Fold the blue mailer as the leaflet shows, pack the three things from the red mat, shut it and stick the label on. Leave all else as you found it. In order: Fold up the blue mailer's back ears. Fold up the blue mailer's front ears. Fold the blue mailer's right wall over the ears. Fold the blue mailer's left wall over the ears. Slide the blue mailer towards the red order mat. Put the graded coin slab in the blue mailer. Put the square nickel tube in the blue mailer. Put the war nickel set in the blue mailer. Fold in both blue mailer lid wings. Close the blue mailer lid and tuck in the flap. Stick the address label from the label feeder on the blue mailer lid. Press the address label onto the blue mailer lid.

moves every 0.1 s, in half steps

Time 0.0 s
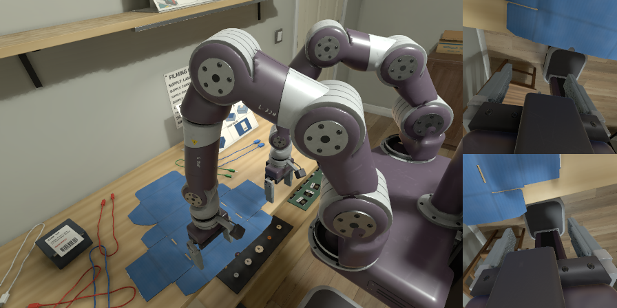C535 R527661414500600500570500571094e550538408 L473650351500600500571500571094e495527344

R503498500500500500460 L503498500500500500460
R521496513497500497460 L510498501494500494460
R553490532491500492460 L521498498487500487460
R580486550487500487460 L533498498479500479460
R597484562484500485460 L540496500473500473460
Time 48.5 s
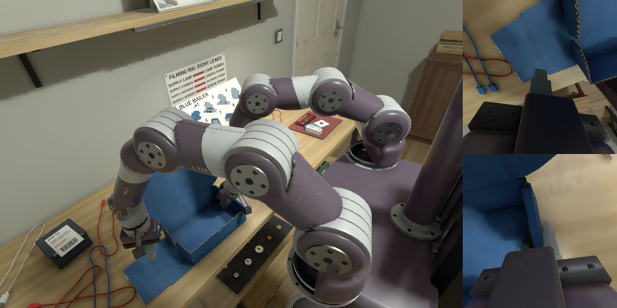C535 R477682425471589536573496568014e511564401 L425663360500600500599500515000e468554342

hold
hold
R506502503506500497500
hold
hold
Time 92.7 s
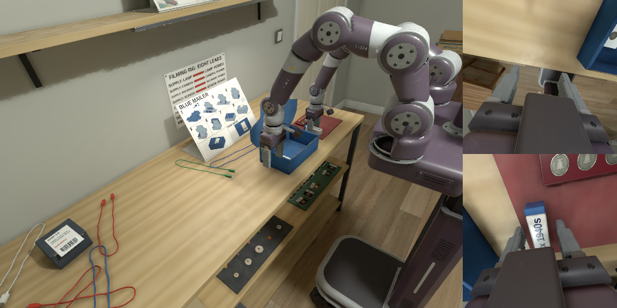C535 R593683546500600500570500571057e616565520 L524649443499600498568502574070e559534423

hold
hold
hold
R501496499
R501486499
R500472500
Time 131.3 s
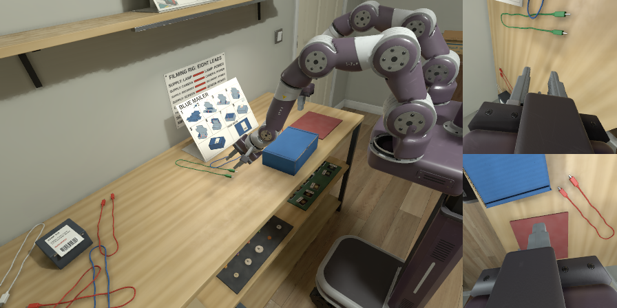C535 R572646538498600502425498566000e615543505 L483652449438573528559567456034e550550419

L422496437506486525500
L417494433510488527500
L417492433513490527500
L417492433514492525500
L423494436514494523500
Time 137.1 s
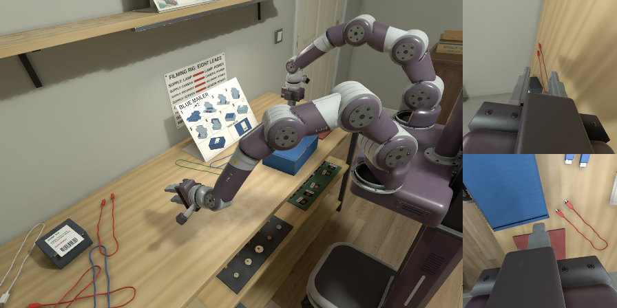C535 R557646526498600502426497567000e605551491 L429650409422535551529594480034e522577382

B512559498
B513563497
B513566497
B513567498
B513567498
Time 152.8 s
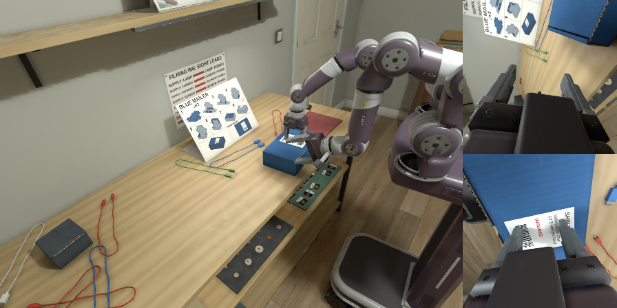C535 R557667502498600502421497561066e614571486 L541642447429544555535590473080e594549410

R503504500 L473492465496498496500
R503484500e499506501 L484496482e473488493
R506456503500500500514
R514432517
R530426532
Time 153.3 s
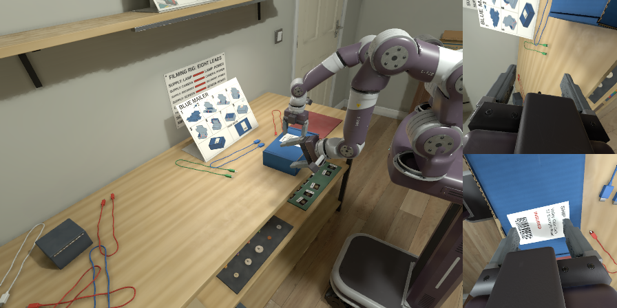C535 R558659503498600502421497561080e617566486 L537642442430547554537588471080e589546407

R544440552
R554458570
R559470577499500499500 L501498501
R559474577
R560474576
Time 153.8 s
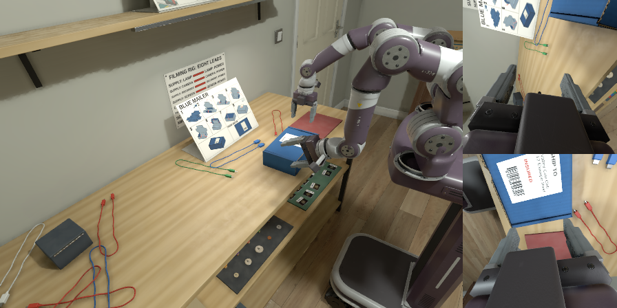C535 R572648521497600501421497561080e627556495 L537641442430547554537588471080e590546407

R559474572
R554476567
R546480559
R536484546
R527488532
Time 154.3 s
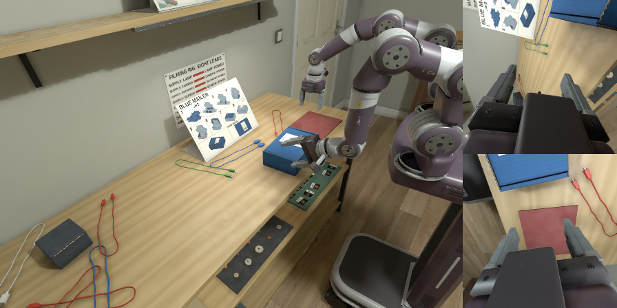C535 R584642537498600501421498561080e635551502 L537641442430547554537588471080e590546407

R517492517
hold
hold
hold
hold
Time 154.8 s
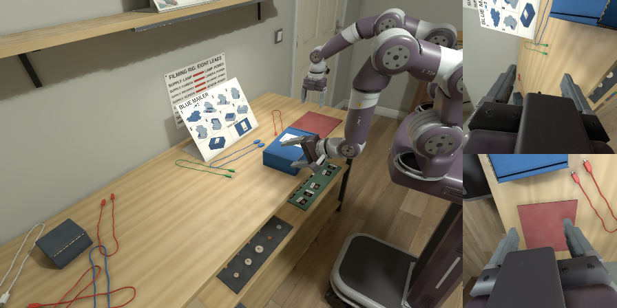C535 R586642539498600501421498561080e636551503 L537641442430547553537588471080e590546407

hold
R500498497
hold
hold
hold
hold
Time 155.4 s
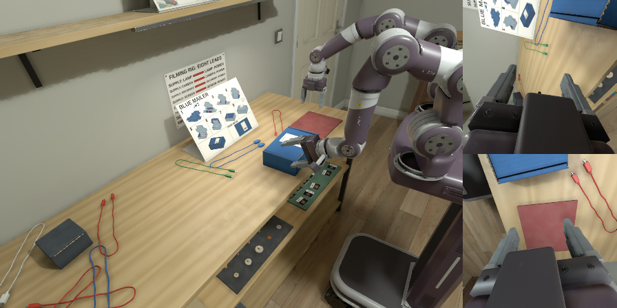C535 R586641539498600501421498561080e636551503 L537641442430547553537588471080e590546407

hold
hold
hold
hold
hold
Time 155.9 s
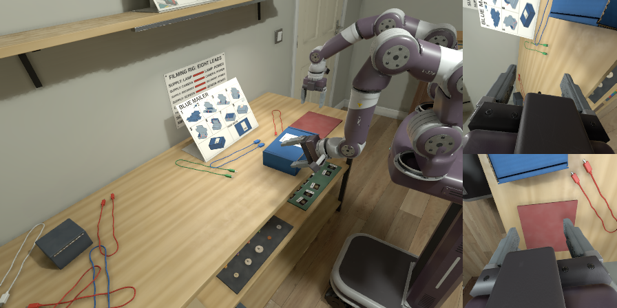C535 R586641539498600501421498561080e636551503 L537641442430547553537588471080e590546407

done
